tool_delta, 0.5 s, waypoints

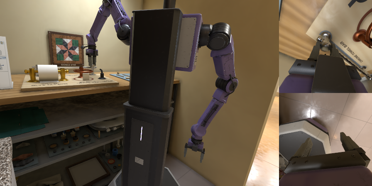R 413 662 841, 0 100 0, 90 0 -43, 94. L -390 122 1245, 0 100 0, -42 0 -91, 37. Base. Camera 1082, 2 27 96, 100 -7 0

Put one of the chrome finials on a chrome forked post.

R500500500 L500501500500500422515 B500500500
